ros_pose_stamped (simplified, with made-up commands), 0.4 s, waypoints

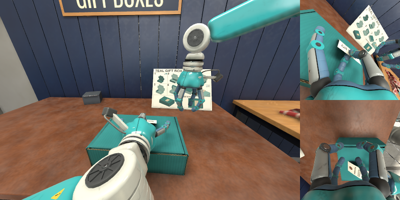R 510 -136 171, 1 1 -100, -66 76 0, 45, tips 0 -29 123, 29 0 123, 0 29 123, -29 0 123. L 442 19 143, 97 -8 -22, 22 -2 98, 0, tips 0 4 123, 76 0 122, 0 -4 122, -75 0 122. Base. Head 0 22. Camera 169 0 331, 93 0 -37, 0 -100 0
right_pose: {position: {x: 0.5095, y: -0.1355, z: 0.1707}, orientation: {x: -0.350, y: 0.937, z: 0.002, w: 0.006}}
right_gripper: {position: 0.0449}
right_thumb: {thumb_x: 0.0000, thumb_y: -0.0291, thumb_z: 0.1232}
right_index: {index_x: 0.0291, index_y: 0.0000, index_z: 0.1233}
right_middle: {middle_x: 0.0000, middle_y: 0.0293, middle_z: 0.1234}
right_ring: {ring_x: -0.0287, ring_y: 0.0000, ring_z: 0.1227}
left_pose: {position: {x: 0.4423, y: 0.0187, z: 0.1431}, orientation: {x: 0.574, y: 0.528, z: 0.424, w: 0.460}}
left_gripper: {position: 0.0000}
left_thumb: {thumb_x: 0.0000, thumb_y: 0.0041, thumb_z: 0.1225}
left_index: {index_x: 0.0758, index_y: 0.0000, index_z: 0.1216}
left_middle: {middle_x: 0.0000, middle_y: -0.0043, middle_z: 0.1217}
left_ring: {ring_x: -0.0751, ring_y: 0.0000, ring_z: 0.1216}
base: {forward: 0.0000, left: 0.0000, turn_left: 0.000}
head: {pan: 0.001, tilt: 0.383}

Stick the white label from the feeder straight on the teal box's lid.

right_gripper: {position: 0.0451}
right_thumb: {thumb_x: 0.0000, thumb_y: -0.0294, thumb_z: 0.1233}
right_index: {index_x: 0.0293, index_y: 0.0000, index_z: 0.1231}
right_middle: {middle_x: 0.0000, middle_y: 0.0297, middle_z: 0.1229}
right_ring: {ring_x: -0.0291, ring_y: 0.0000, ring_z: 0.1228}
left_pose: {position: {x: 0.4379, y: 0.0187, z: 0.1379}, orientation: {x: 0.584, y: 0.539, z: 0.410, w: 0.447}}
left_thumb: {thumb_x: 0.0000, thumb_y: -0.0107, thumb_z: 0.1126}
left_index: {index_x: 0.0763, index_y: 0.0000, index_z: 0.1214}
left_middle: {middle_x: 0.0000, middle_y: 0.0092, middle_z: 0.1134}
left_ring: {ring_x: -0.0751, ring_y: 0.0000, ring_z: 0.1215}
base: {forward: 0.0000, left: 0.0000, turn_left: -0.001}
